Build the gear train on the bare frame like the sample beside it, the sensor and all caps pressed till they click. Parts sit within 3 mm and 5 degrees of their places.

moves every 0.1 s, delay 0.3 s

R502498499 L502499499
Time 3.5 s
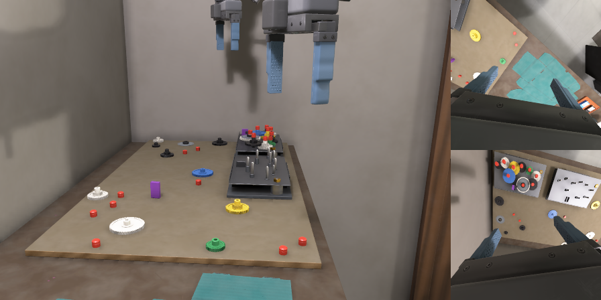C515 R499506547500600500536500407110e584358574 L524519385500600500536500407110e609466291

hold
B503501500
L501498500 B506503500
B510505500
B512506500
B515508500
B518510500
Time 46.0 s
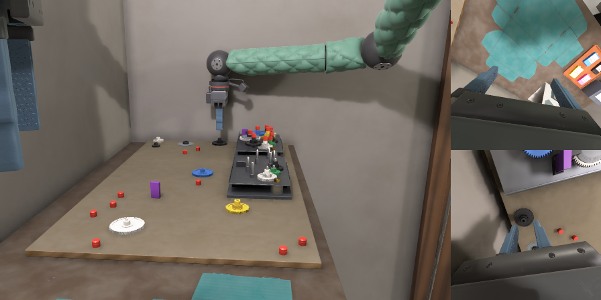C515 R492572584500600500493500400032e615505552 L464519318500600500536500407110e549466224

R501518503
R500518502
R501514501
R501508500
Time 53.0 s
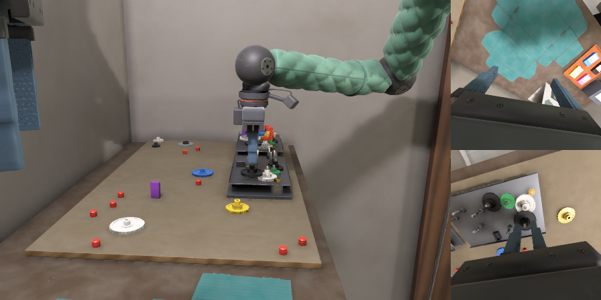C515 R514565470499600500493500400021e619522540 L464519318500600500536500407110e549466224

R486515456
R488515461
R491514469
R495512479
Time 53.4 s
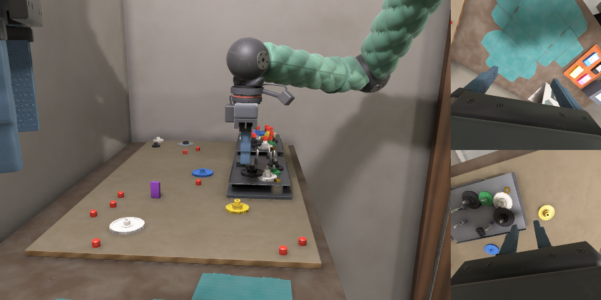C515 R508567452500600501493501400032e599523541 L464519318500600500536499407110e549466224

R498510488
R500506495
hold
R501500500
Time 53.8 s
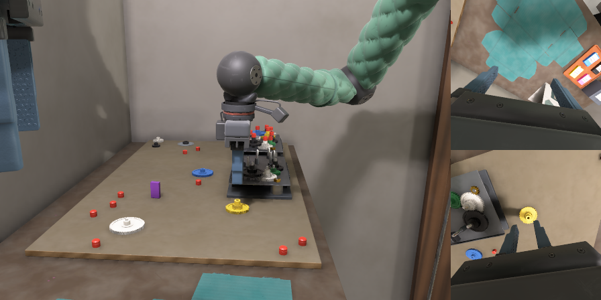C515 R506571445500600500493500400032e592530536 L464519318500600500536500407110e549466224

hold
hold
hold
R502506499
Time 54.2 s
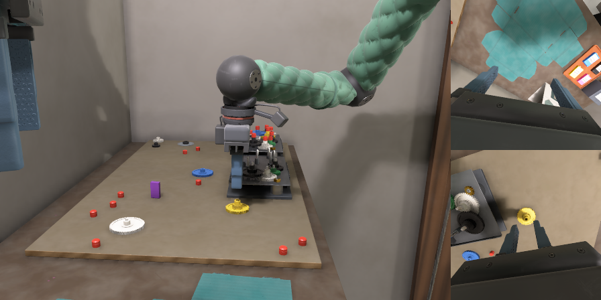C515 R505572444499600500493500400032e592530536 L464519318500600500536500407110e549466224

R502514498
R502519498
R501518498
R501514499
R501509500
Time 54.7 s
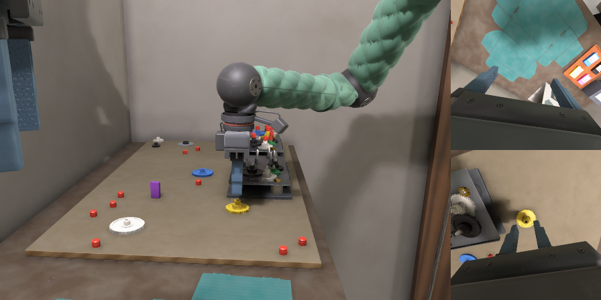C515 R506578444500600500493500400032e593531535 L464519318500600500536500407110e549466224

hold
R501500499
R501499499500500500468
hold
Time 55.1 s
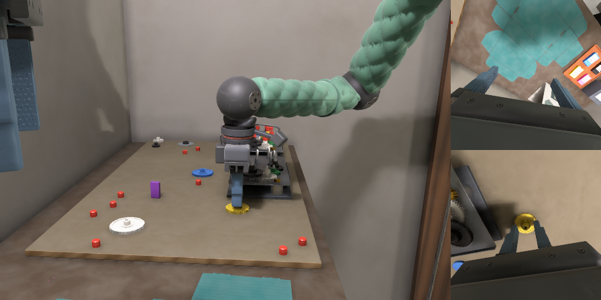C515 R505582444500600500493500400032e594532534 L464519318500600500536500407110e549466224

R501498500
hold
hold
hold
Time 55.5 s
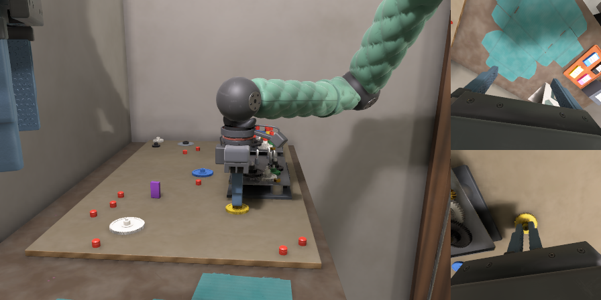C515 R505582444500600500493500400012e594532534 L464519318500600500536500407110e549466224

R502490500
R502481501
R505467507
R509458516
R514458528
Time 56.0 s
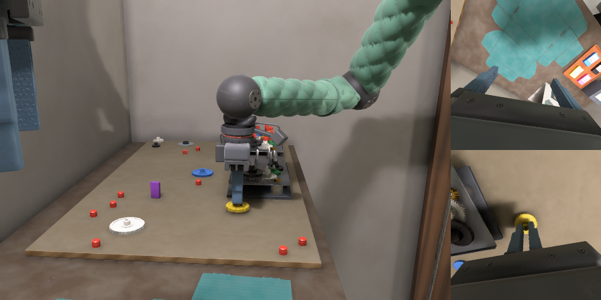C515 R506579444499600500493500400012e594531535 L464519318500600500536500407110e549466224

R518468537
R522477545
R524486549
R524493550
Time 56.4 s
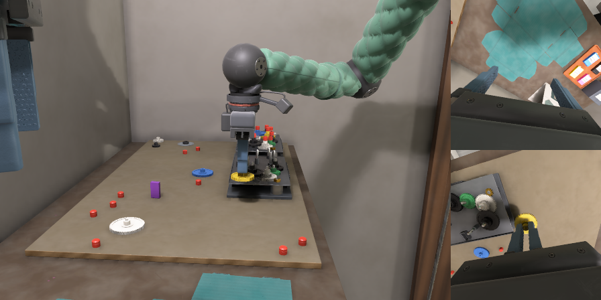C515 R510564455499600500493499400012e601521543 L464519318500600500536500407110e549466224

R523497549
R522499548
R521500546
R518501538e535491494
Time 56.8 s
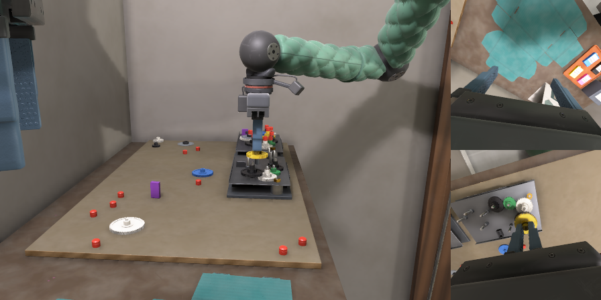C515 R519560475500600499493499400012e623511547 L464519318500600500536500407110e549466224

R514503529e527503488
R509504518e517513486
R505504510e509515487
R503503504e501511493
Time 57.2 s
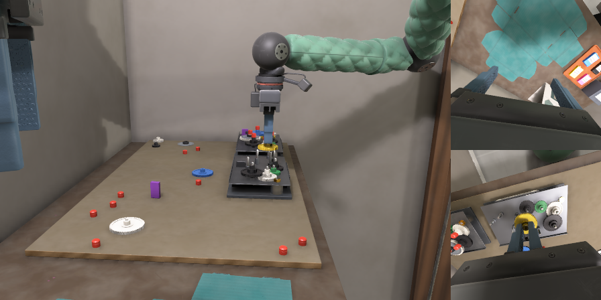C515 R527561492500600499493499400012e642507544 L464519318500600500536500407110e549466224

hold
hold
hold
R501499500
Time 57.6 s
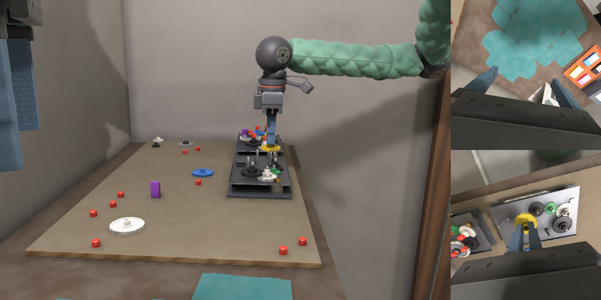C515 R527563494500600500493500400012e645511540 L464519318500600500536500407110e549466224

R501501499
R501503499
R501506499
R501509500
R502512500
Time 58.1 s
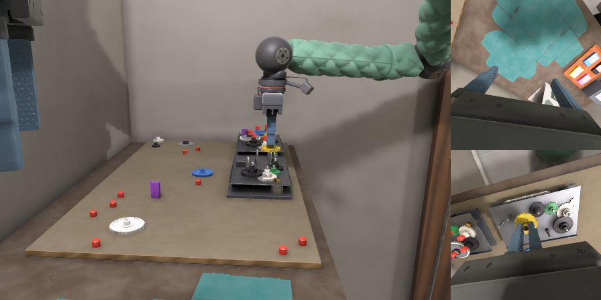C515 R527563494500600500493500400012e645511540 L464519318500600500536500407110e549466224

R502515499
R501514499
R501509499
R501504499
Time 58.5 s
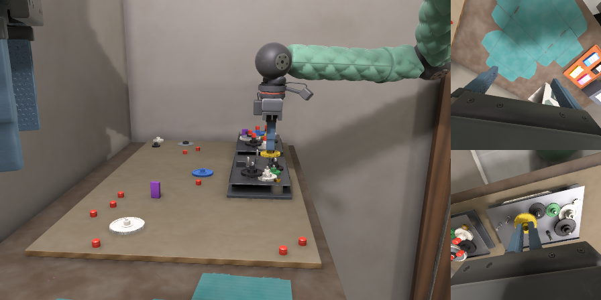C515 R527568494500600500493500400012e646512539 L464519318500600500536500407110e549466224

hold
hold
R501499499500500500510
R501499499500500500509
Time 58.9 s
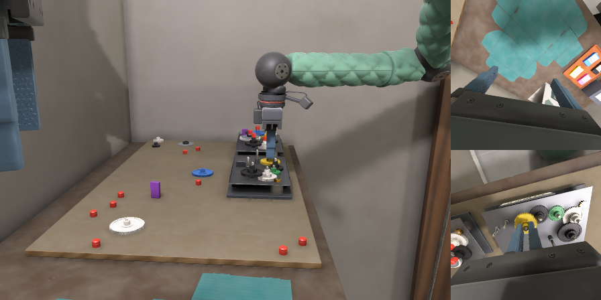C515 R527572494500600500493500400012e646513538 L464519318500600500536500407110e549466224

hold
hold
R501495500
R502490500
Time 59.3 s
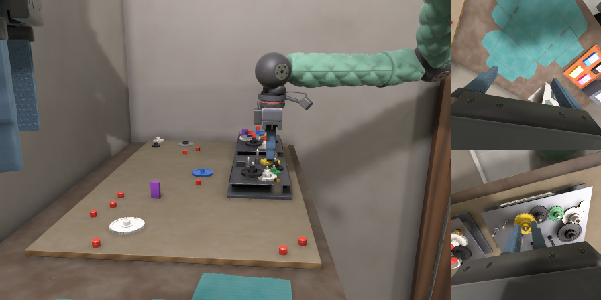C515 R527572494500600500493500400021e646513538 L464519318500600500536500407110e549466224

R500481502500501500500
R497472505500504500500
R488474513500508500500
R479488524500514500500
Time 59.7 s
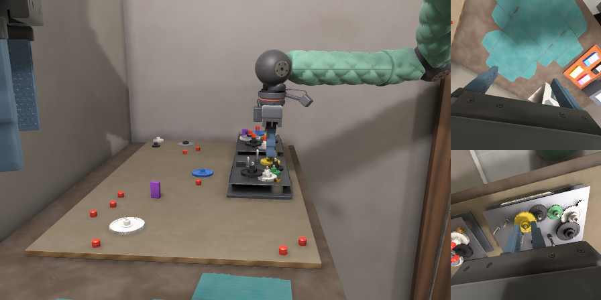C515 R527568494500600500493500400021e646512539 L464519318500600500536500407110e549466224

R472499532500518500500
R470503535500520500500
R470502535500520501500
R469502535500520501500
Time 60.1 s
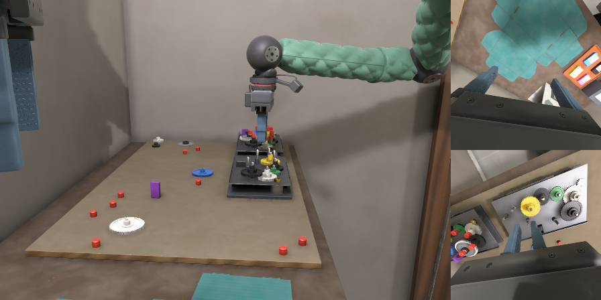C515 R519563503500600500475500403021e640516539 L464519318500600500536500407110e549466224

R470502534501520500500
R470503534501520500500
R470503535501520500500e468509502
R470503535500519501500e467507502
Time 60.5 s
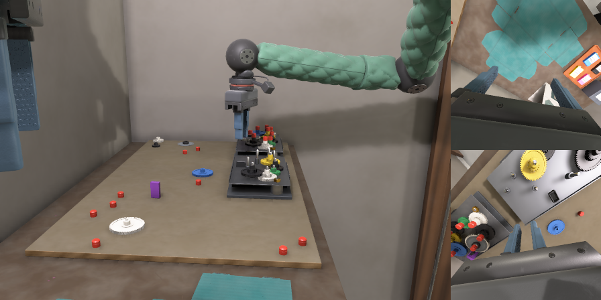C515 R506564518500600499449499414021e630522538 L464519318500600500536499407110e549466224

R469502535500519501511
R470502534500519501500
R470502535501520500500
R470502534501520500500
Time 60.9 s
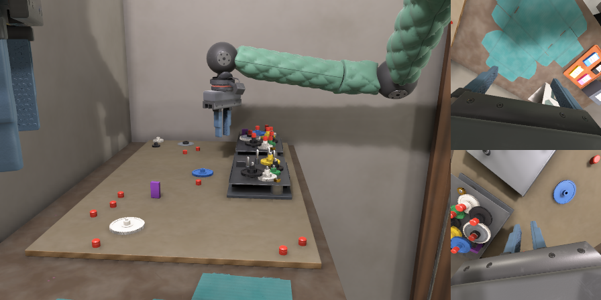C515 R493566532500600499427499432021e619526538 L464519318500600500536500407110e549466224

R471502534501520500500
R470502534501520501500
R470501534501519501500
R471502534500519501500e460497501
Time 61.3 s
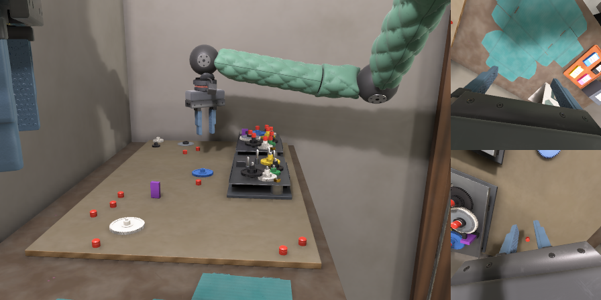C515 R479568547500600499410500456032e605529537 L464519318500600500536500407110e549466224

R470502535500520500500
R469502535501520500500
R470502534501518501500
R470502535501517501500
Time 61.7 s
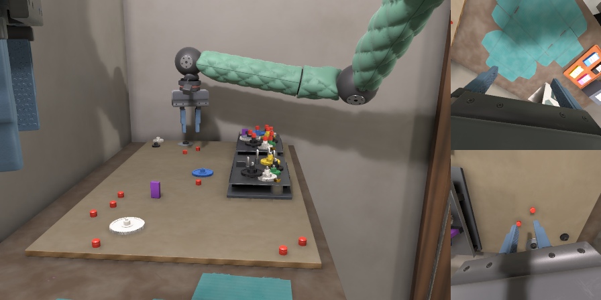C515 R466570561500600499402500482032e590528537 L464519318500600500536500407110e549466224

R470502535501512500500
R469501535501506500500
R471501534
R474501531
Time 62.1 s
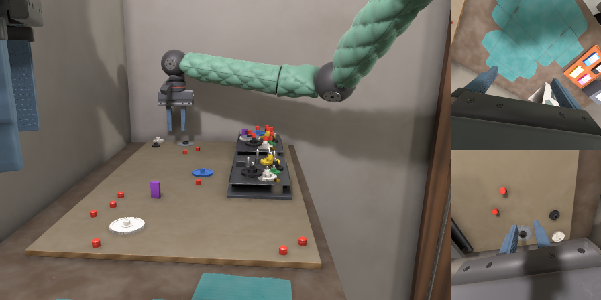C515 R453572575500600499400500506032e574525536 L464519318500600500536499407110e549466224

R477501526
R481500522
R487499515
R492498510
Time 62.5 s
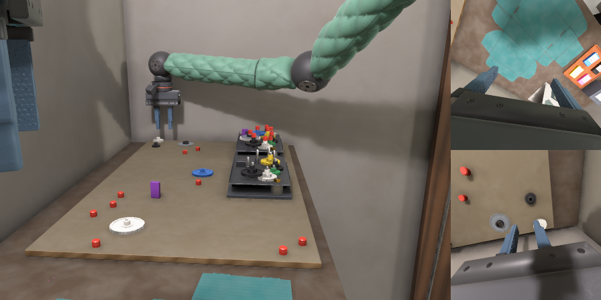C515 R441573588500600499400500507032e558517537 L464519318500600500536499407110e549466224

R497499505
hold
hold
hold
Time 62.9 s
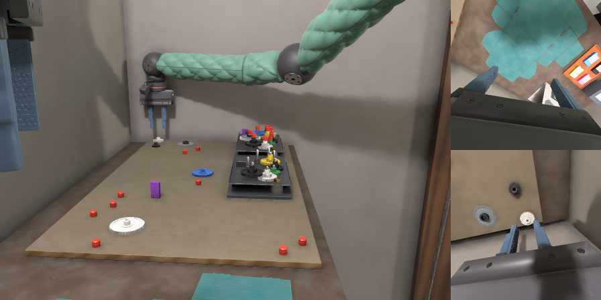C515 R437574594500600500400500507032e551514537 L464519318500600500536500407110e549466224

R501506499
R500514499
R500519499
R501518500
R502514499
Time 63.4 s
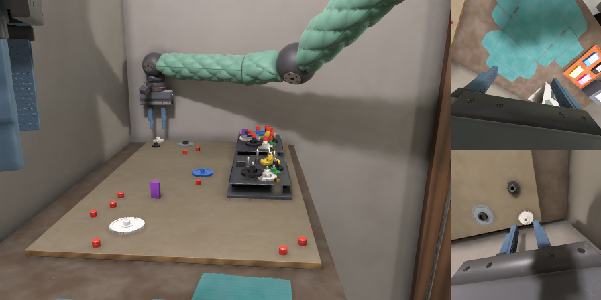C515 R436577594500600500400500507032e550514536 L464519318500600500536500407110e549466224

R502508499
hold
R502499499
R502498499500500501468
